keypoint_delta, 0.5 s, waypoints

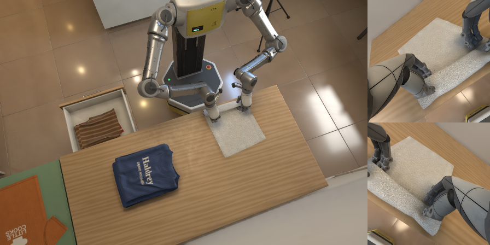R 199 1626 627, 0 96 27, 41 25 -88, 18, tips 16 33 134, 25 68 135, 6 68 135, -12 69 131. L 363 1625 693, -17 96 21, -24 -25 94, 20, tips 16 -32 134, 25 -69 135, 7 -68 136, -12 -69 132. Base. Camera 2459, 0 94 33, 100 0 0

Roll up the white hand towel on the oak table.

R494497519510514467520500445t499495500i500506500m500506500r500505500 L494496518512516468518501445t499505500i500495500m500494500r500495500 B500500500
